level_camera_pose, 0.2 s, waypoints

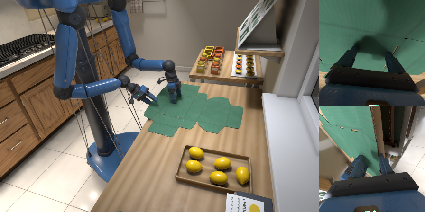R -78 685 1064, 72 69 5, -67 68 30, 41. L 71 710 1130, 20 98 -9, 41 0 91, 84. Base. Camera 728, -3 56 83, 100 6 0
R480671516572569505433568530041 L518677533520598491541500591084 B500500500

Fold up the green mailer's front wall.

R488664513564576508426559534038 L518679533520598491541500591085 B501501500
